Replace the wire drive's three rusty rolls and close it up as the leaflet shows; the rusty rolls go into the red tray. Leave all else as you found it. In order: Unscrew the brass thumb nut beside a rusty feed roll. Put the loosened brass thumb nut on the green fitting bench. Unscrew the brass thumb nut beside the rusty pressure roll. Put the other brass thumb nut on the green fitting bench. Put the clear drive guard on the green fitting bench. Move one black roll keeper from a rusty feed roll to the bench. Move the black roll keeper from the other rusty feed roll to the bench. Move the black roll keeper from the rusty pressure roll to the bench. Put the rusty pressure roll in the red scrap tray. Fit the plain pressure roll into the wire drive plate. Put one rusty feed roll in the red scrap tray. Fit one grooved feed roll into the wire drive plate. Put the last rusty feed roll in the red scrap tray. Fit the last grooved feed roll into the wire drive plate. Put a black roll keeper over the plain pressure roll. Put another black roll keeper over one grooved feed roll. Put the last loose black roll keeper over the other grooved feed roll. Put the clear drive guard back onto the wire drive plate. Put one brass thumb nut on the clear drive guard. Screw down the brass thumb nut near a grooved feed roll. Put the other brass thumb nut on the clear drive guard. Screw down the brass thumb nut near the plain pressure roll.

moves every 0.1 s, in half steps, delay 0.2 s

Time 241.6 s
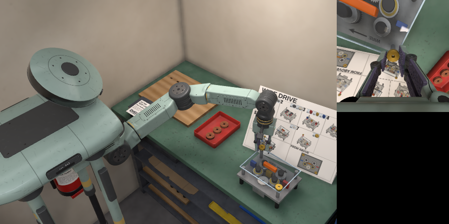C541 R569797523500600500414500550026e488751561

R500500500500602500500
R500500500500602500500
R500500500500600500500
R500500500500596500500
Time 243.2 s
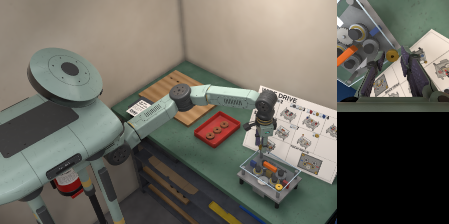C541 R569797523500600500481500598036e489753561

R501498499500386500500
R501498499500388500500
R500500500500386500500
R499502501500388500500
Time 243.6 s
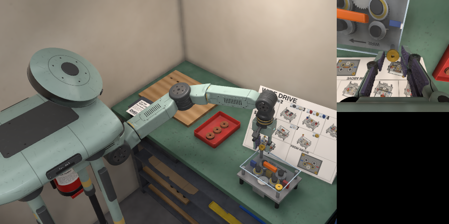C541 R569797523500600500415500553036e489751561

R499500501500388500500
R500498500500390500500
R501500501501390499500
R500500500500390500500
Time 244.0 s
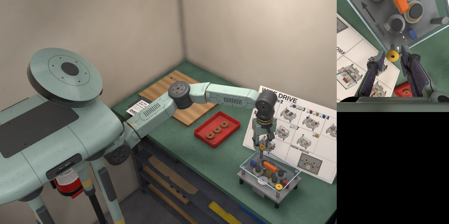C541 R569797523500600500403500474036e488749561

R500500500500390500500
R500500500500386500500
R500500500500388500500
R499500501500388500500
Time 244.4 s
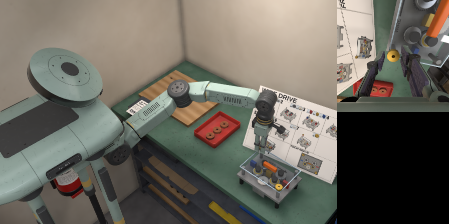C541 R569797523500600500452500412036e487747560

R500498500500388500500
R500500500500390500500
R500500500500388500500
R499500499500390500500
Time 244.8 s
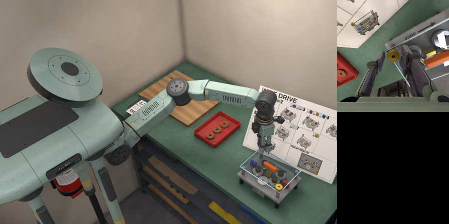C541 R569797523500600500533500406036e487744560

R499498499500388500500
R500500500500388500500e500494497
R500500500500388500500e503508503
R500500500500388500500
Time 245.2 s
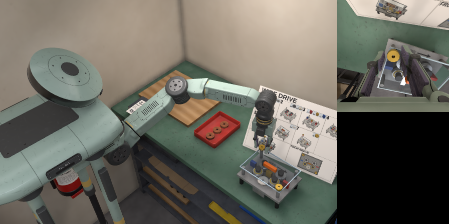C541 R569797523500600500591500459036e486741559

R500500500500388500500
R500500500500390500500
R501500499500398500482
R500500500500436500500
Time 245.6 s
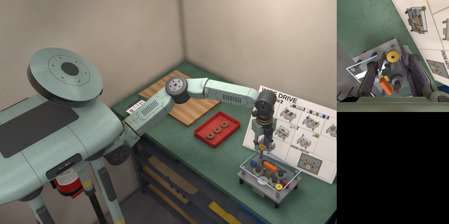C541 R569797523500600500592500539036e486740559

R500500500500484500500
R500500500500544500500
R501500501500588500500
R501500501500608500500
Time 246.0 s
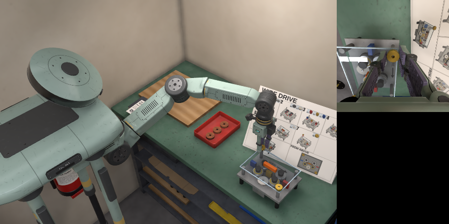C541 R569797523500600500575500566027e485738558

R501500501500614500500
R500500500500614500500
R500500500500612500500
R500500500500610500500
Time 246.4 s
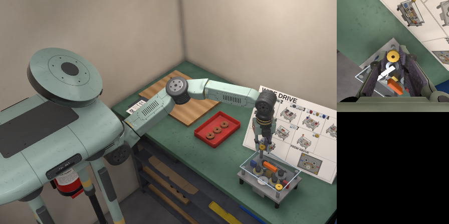C541 R569797523500600500600500494026e486741559

R500500500500612500500
R500500500500612500500
R500500500500612500500
R500500500500610500500
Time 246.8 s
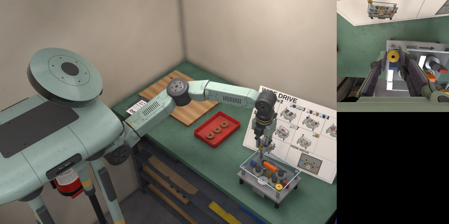C541 R569797523500600500563500423026e487744560

R500500500500612500500
R500500500500614500500
R500500500500612500500
R500500500500612500500
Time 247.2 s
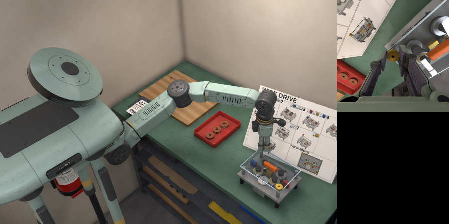C541 R569797523500600500488500401026e487747561

R500500500500612500500
R500500500500614500500
R500500500500610500500
R500500500500610500500
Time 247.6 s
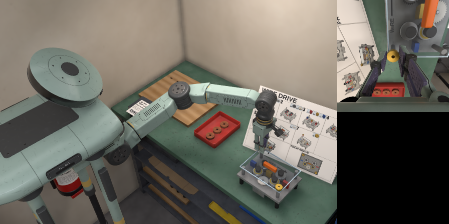C541 R569797523500600500419500442026e488750561

R499500501500612500500
R499500501500612500500
R499500501500610500500
R500500500500612500500
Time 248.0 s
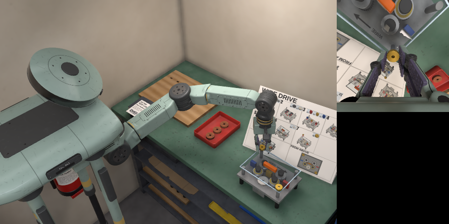C541 R569797523500600500402500519026e489752561

R500500500500614500500
R499500501500610500500
R500500503500612500500
R500500503500612500500
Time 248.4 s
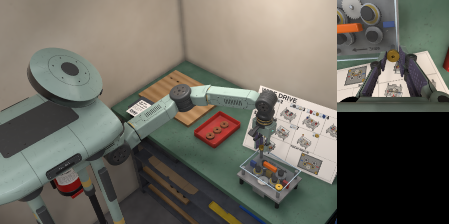C541 R569797523500600500447500585026e489754561

R501500501500604500500
R501500501500566500500
R501500501499526499500
hold
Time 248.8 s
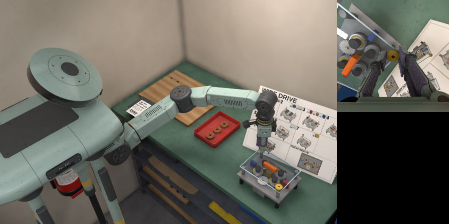C541 R569797523500600500521500598026e489755561

hold
R501500501500496500514
R501500501500486500510
R501500501500450500500
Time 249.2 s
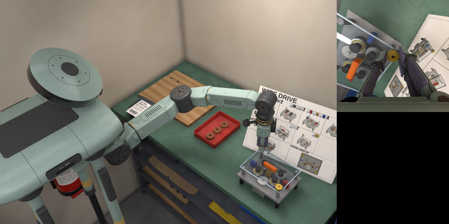C541 R569797523500600500526500597026e489755561

R500500500500412500500
R499498499500392500500
R500498500500388500500
R500500500500388500500
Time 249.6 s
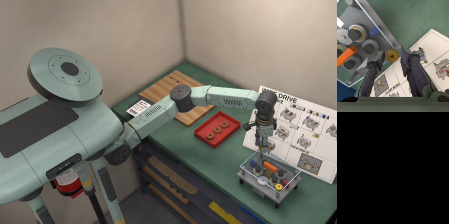C541 R569797523500600500482500598036e489754561

R500502500500390500500
R500500500500386500500
R500500500500390500500
R500500500500388500500
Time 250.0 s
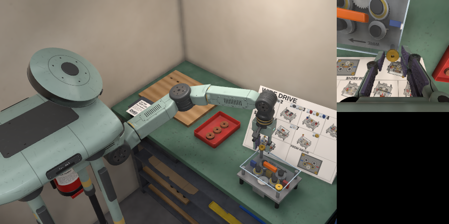C541 R569797523500600500416500554036e489753561

R500500500500390500500
R500498500500388500500
R500500500500388500500
R500500500500390500500
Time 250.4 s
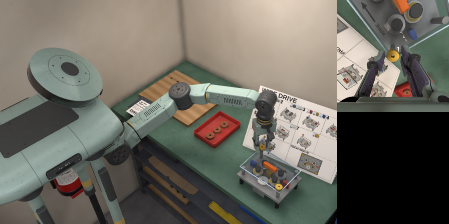C541 R569797523500600500403500474036e488751561

R500500500500390500500
R500500500500390500500
R500500500500388500500
R500500500500388500500
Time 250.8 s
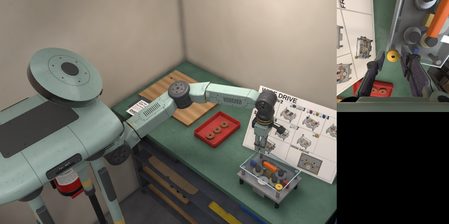C541 R569797523500600500453500412036e488749561

R499500501500390500500
R500500500500388500500
R500500500500388500500
R500498500500388500500
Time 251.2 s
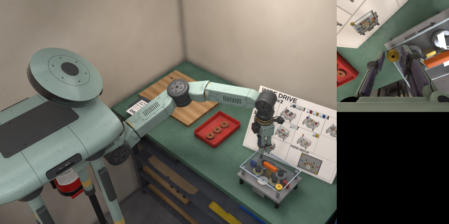C541 R569797523500600500532500405036e487746560

R499500501500388500500e499492499
R500500500500390500500
R501500499500388500500
R501498499500388500500
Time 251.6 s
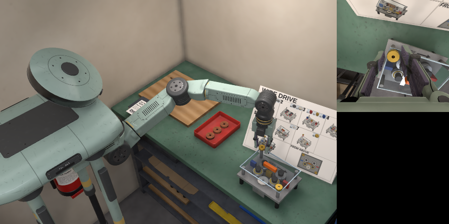C541 R569797523500600500591500459036e486743560

R499500499500390500500
R500502500500390500500
R500500500500398500482
R500498500500436500500
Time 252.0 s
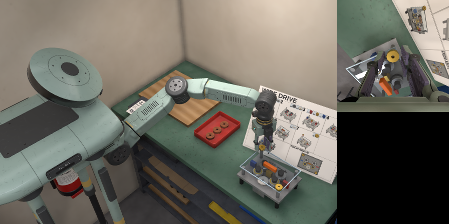C541 R569797523500600500592500539036e486740559

R500500500500486500500
R500500500500544500500
R501500501500588500500
R501500501500608500500
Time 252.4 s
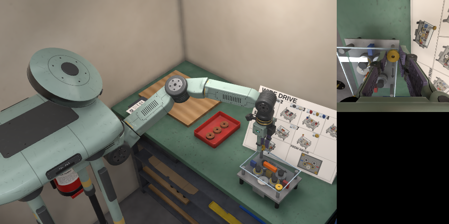C541 R569797523500600500575500566027e485738558

R501500501500610500500
R500500500500610500500
R500500500500612500500
R500500500500612500500
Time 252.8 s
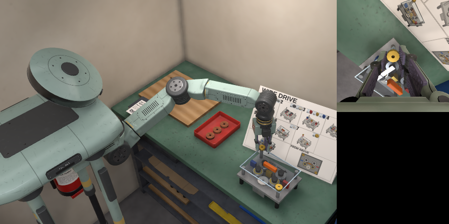C541 R569797523500600500600500495026e486741559

R500500500499614501500
R500500500499610501500
R500500500500612500500
R500500500500612500500
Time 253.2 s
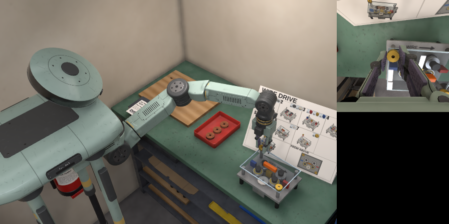C541 R569797523500600500556500417026e487746560

R500500500500612500500
R500500500500610500500
R500500500500610500500
R500500500500610500500
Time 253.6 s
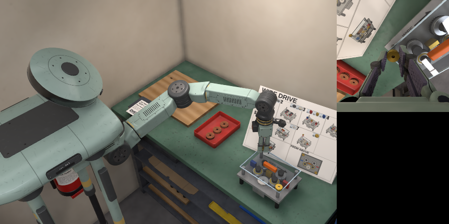C541 R569797523500600500487500401026e487748561

R500500500500610500500
R500500500500614500500
R500500500500612500500
R499500501500612500500
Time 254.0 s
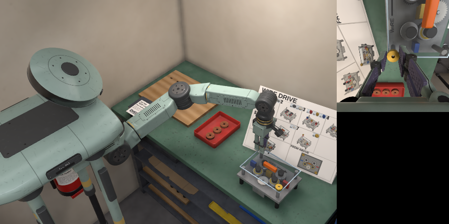C541 R569797523500600500419500441026e488750561

R499500501500612500500
R499500501500612500500
R499500501500612500500
R500500500500610500500
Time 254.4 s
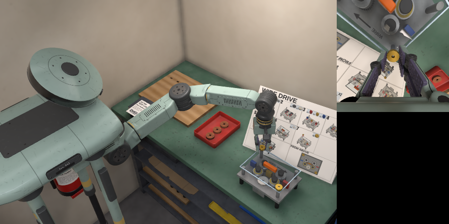C541 R569798523500600500402500520026e489752561

R500500500500612500500
R500500503500610500500
R500500503500612500500
R500500503500610500500
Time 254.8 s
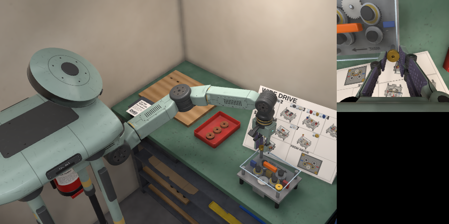C541 R569798523500600500457500590026e489754561

R501500501500606500500
R501500501500566500500
hold
hold
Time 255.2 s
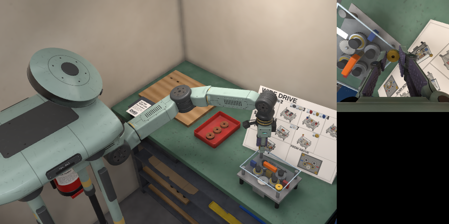C541 R569798523500600500521500598026e489755561

hold
R501500501500498500514
R501500501500488500510
R501500501500450500500
R500500500500412500500
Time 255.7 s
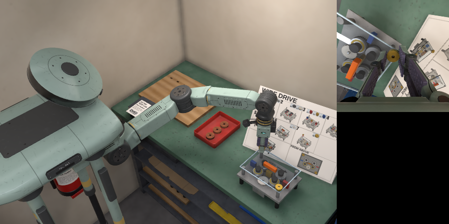C541 R569798523500600500525500597026e489755561

R499500499500392500500
R499500499500390500500
R500500500500390500500
R501500501500386500500
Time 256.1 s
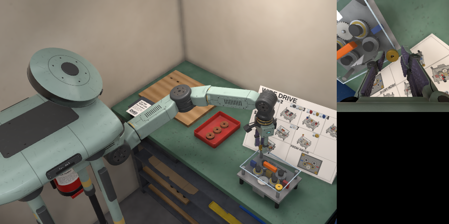C541 R569798523500600500471500596036e489754561

R500500500500390500500
R500500500500388500500
R500500500500390500500
R500498500500390500500
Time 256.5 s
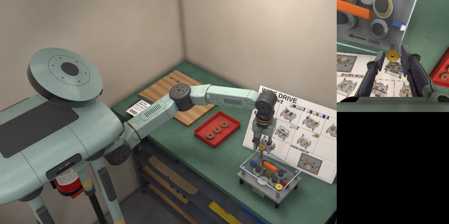C541 R569798523500600500410500544036e489752561

R500498500500388500500
R500500500500386500500
R500500500500390500500
R500500500500390500500
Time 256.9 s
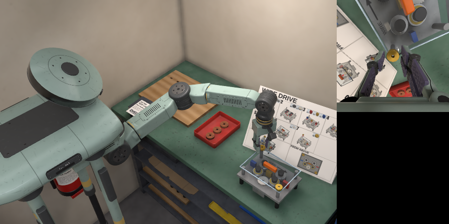C541 R569797523500600500407500464036e488750561

R499500501500390500500e500496500
R500500500500386500500
R500500500500388500500
R500500500500388500500
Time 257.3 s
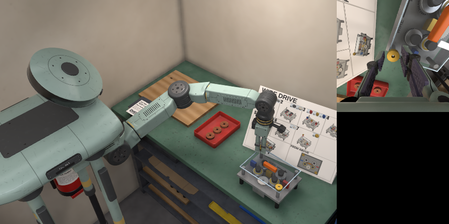C541 R569797523500600500462500407036e488749561

R500500500500390500500
R500500500500388500500
R500500500500388500500
R500500500500386500500
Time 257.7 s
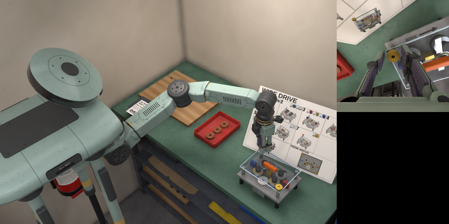C541 R569798523500600500542500409036e487746560

R500500500500390500500
R500500500500388500500
R499500499500388500500
R500498500500390500500
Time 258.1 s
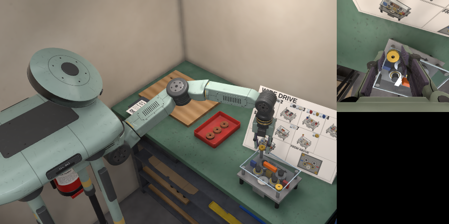C541 R569798523500600500595500468036e486743560

R500500500500390500500
R500500500500396500482
R500500500500436500500
R500500500500486500500
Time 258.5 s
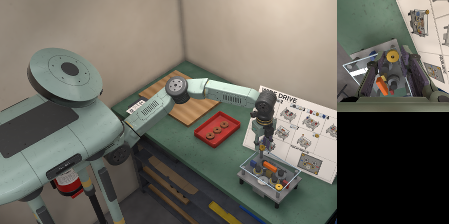C541 R569798523500600500583500556036e485739558

R500500500500544500500
R501500501500588500500
R501500501500608500500
R500500500500612500500
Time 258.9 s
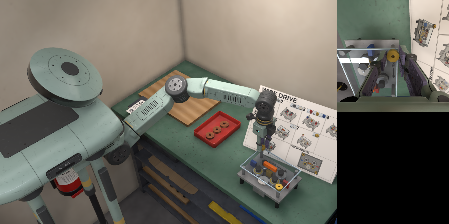C541 R569798523500600500580500560027e486739558

R500500500500612500500
R500500500499612501500
R500500500499612501500
R500500500500610500500
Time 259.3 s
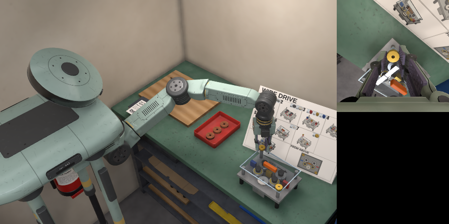C541 R569798523500600500596500474026e486743560

R500500500500614500500
R500500500500612500500
R500500500500612500500
R500500500500610500500
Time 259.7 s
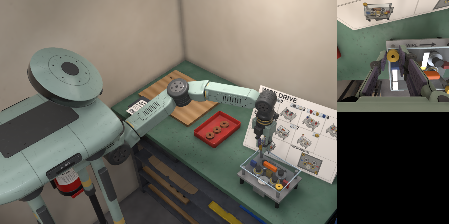C541 R569798523500600500556500417026e487746560

R500500500500610500500
R500500500500612500500
R499500501500612500500
R499500501500610500500
